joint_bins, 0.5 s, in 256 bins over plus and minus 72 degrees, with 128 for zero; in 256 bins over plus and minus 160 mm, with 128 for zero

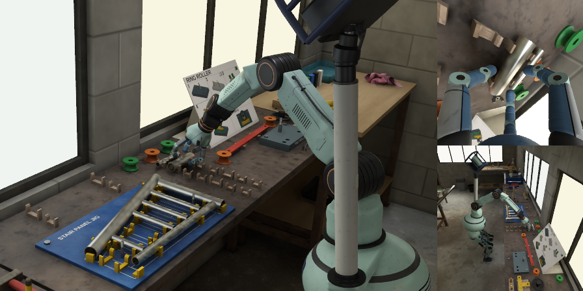R joints 24 43 80 41 24 -57, 648 -238 873, 52 1 -85, 85 1 52, 55, tips 0 -36 147, 30 17 147, -31 18 146. Torso joints 239. Base. Camera -382 1378 1707, 45 -81 -38, -86 -51 7

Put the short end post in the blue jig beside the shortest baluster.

127 132 124 128 127 129 98 128 128 128 128 128 128 128 128 128 128 128 128 128
